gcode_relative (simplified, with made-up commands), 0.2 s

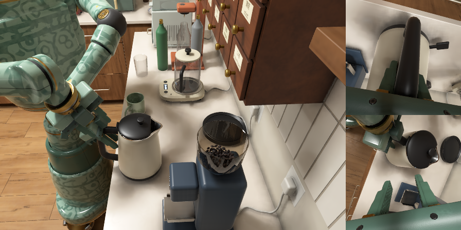R 559 -81 313, -2 43 -90, 11 90 42, 43. L 486 -9 133, 38 39 -84, -71 71 1, 24. Camera 1004 -283 759, -50 54 -68, 74 67 -1

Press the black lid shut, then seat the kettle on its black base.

T1 G91 G1 X-3.5 Y-31.3 Z10.0 A-0.2 B0.0 C-0.2 S78.1
T2 G91 G1 X2.8 Y8.5 Z18.6 A0.2 B-0.3 C0.0 S0.2
